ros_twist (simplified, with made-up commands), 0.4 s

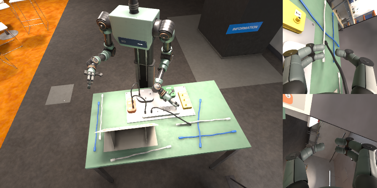R 529 -166 422, 90 44 -1, -17 36 92, 23, tips 0 -20 129, 12 19 131, -12 20 131. L 295 435 125, 23 88 -41, 56 22 80, 23, tips 0 20 130, 12 -19 131, -12 -20 131. Base. Camera 1045 433 1188, -57 -24 -78, -35 94 -4

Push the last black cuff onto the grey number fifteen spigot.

right_twist: {linear: {x: 0.008, y: 0.009, z: -0.002}, angular: {x: -0.01, y: 0.01, z: 0.00}}
right_gripper: {position: 0.023}
right_thumb: {thumb_x: 0.000, thumb_y: 0.000, thumb_z: 0.000}
right_index: {index_x: 0.000, index_y: 0.000, index_z: 0.000}
right_middle: {middle_x: 0.000, middle_y: 0.000, middle_z: 0.000}
left_twist: {linear: {x: 0.006, y: 0.006, z: -0.005}, angular: {x: -0.01, y: 0.01, z: 0.00}}
left_gripper: {position: 0.023}
left_thumb: {thumb_x: 0.000, thumb_y: 0.000, thumb_z: 0.000}
left_index: {index_x: 0.000, index_y: 0.000, index_z: 0.000}
left_middle: {middle_x: 0.000, middle_y: 0.000, middle_z: 0.000}
cmd_vel: {linear: {x: 0.116, y: 0.212}, angular: {z: 0.355}}
